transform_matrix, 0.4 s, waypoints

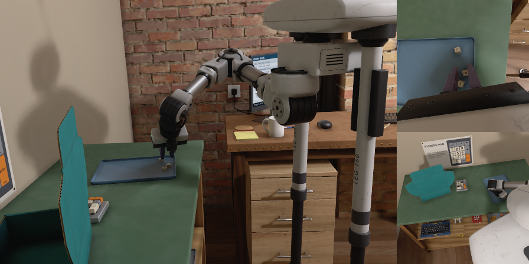R 566 -264 51, 0 -58 -81, -100 1 0, 22. Base. Camera 832 965 475, -29 -92 -27, -95 31 -5
matrix: -0.013 -1.000 -0.004 0.566 -0.814 0.013 -0.580 -0.264 0.580 -0.004 -0.815 0.051; gripper: 0.022
base: 0.000 0.000 0.000

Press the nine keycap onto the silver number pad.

matrix: -0.012 -1.000 -0.004 0.566 -0.815 0.012 -0.579 -0.264 0.579 -0.003 -0.816 0.044
